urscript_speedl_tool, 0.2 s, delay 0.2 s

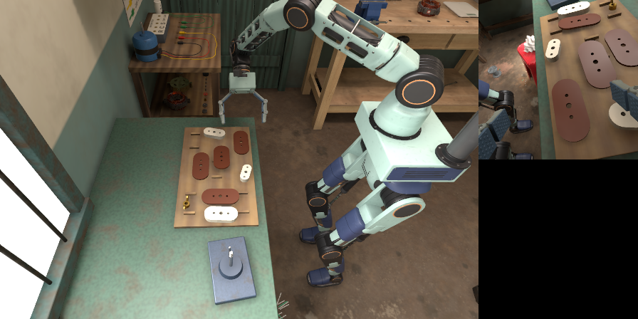R 42 725 797, 6 64 -77, -100 1 -7, 137. Base. Camera 814, 3 76 65, 100 -3 0

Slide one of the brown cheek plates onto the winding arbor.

speedl(in_tool([-0.024, 0.022, 0.072, -0.02, 0.01, 0.02]), a=5)
rq_move(108)
set_base([0.000, 0.000, 0.00])
